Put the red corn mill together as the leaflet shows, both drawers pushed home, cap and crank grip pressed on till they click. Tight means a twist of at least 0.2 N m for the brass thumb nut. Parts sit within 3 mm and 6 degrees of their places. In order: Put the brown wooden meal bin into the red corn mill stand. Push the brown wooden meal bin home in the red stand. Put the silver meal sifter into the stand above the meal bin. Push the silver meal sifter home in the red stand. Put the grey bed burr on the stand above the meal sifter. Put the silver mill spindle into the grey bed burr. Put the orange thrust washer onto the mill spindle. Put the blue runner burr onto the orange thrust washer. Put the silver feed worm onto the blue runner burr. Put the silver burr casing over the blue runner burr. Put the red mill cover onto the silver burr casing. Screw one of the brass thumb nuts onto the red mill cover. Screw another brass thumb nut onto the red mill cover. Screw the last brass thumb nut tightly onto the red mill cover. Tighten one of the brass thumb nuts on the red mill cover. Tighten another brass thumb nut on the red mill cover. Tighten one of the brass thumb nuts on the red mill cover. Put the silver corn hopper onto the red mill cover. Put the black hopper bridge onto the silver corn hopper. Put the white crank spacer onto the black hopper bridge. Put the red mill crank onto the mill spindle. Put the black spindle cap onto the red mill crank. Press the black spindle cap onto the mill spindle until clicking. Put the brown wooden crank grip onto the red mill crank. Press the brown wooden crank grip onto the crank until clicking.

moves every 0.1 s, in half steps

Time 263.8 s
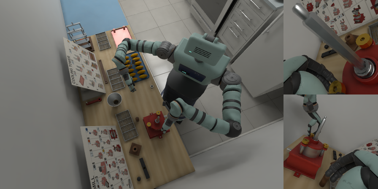C567 R481716354537591482511476404032t512517604i518562605m503562606e465716448 L529726290500600500550500586017t517476604i517444605m503449604e611689282

L500498500500544500500
L500498500502544500500t496469486
L500498502502540502500
L500498502500526502500
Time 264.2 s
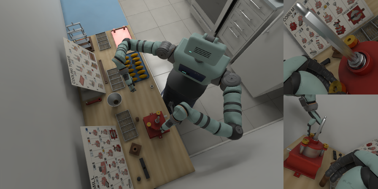C567 R481716354537591482511476404032t512517604i518562605m503562606e465716448 L529726289500600501574499567017t519476604i518444605m503449604e616696280

Lt493469486
hold
hold
R508498485500490504500t501498500i500502500m500502500 Lt497477491i499517494m501504498
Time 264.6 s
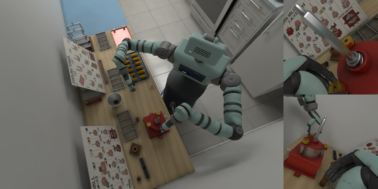C567 R481716354537591482511476404032t512517604i518562605m503562606e465716448 L529726289500600500577500564016t519475604i518445605m503449604e617697279

R516498468499480506500 Lt497492498i500506499m500501500
R521498454497474510500 Lt500501500i500499500m500499500
R524498446497470512500 L502496502t499501500i500499500
R525498442497468512500 L502482502t499501500i500498500m500497500
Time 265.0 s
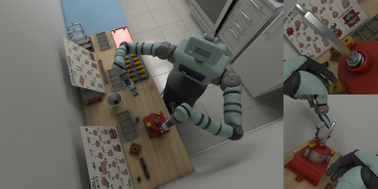C567 R484716345534593488531477408036t513515604i518564605m503564606e461715436 L529726289500600500577500564020t520478605i518443606m503448604e617697279

R526498443497466512500 L502468502t499502500i500498500m500497500
R528498445496468514500 L506468503t498505500i500495500m500494500
R528498445496468514500 L510476501502502500500t496505500m501493501
R528498445497468512500 L516484500502504502500t495504500i500498500m501494501e510508497
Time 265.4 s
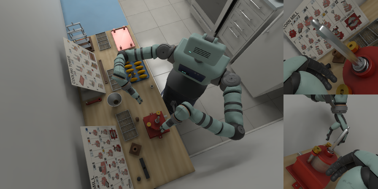C567 R489717332527596494556479420036t513515604i518564605m503564606e459715415 L530720290500600501578500563029t518482605i518439606m503442605e617693280

R528498443497468512500 L523490496502504504500t496502500
R526498443496468514500 L535492494503506506500t497500500m500498500
R526496445496468514500 L551494494505508509500t498500500
R528498445496468514500 L574494490507512511500
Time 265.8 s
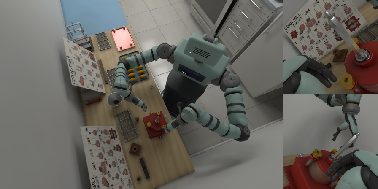C567 R495717319519598498576484437036t513515604i518564605m503564606e462714396 L537719288495600503580502559032t514483605i518439606m503439605e627696278

R528498445496468514500 L592492486509516513500
R528498445499468512500 L600492485508518517500
R526498447499468512500 L602492485508520517500
R526498447496468514500 L604494483510520515500e634518543
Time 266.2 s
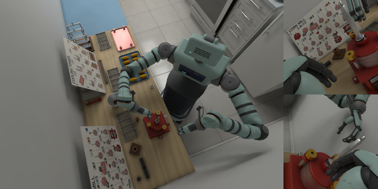C567 R500718307511599501591491459036t513515604i518564605m503564606e470709378 L557718285484598510587509548032t513483605i518439606m503438605e655700282

R524498448496468514500 L604494483512520515500e629510557
R521498458497474510500 L604494483512520517500
R516500468497480508500 L602492485510520517500
R508504479497486506500 L590492488508516515500e577496565
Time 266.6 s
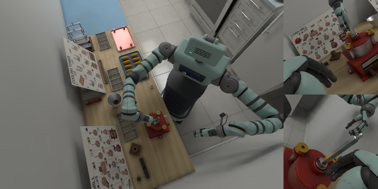C567 R505718296502600501598498479036t513515604i518564605m503564606e480703365 L580717282474594521592518536032t513483605i518439606m503438605e682698297

R505506489498492504500 L576494488507514513500e547530544
R503512494498496504500 L559496490507512509500e531546528
R500518496 L543496495505508507500
R500524500500498500500 L524496499
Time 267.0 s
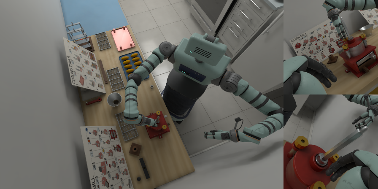C567 R505721294500600500599500483036t513515604i518564605m503564606e482704362 L593716280468591527593524529032t513483605i518439606m503438605e690705305

R500526504 L508496501
R499516506
hold
R500498504
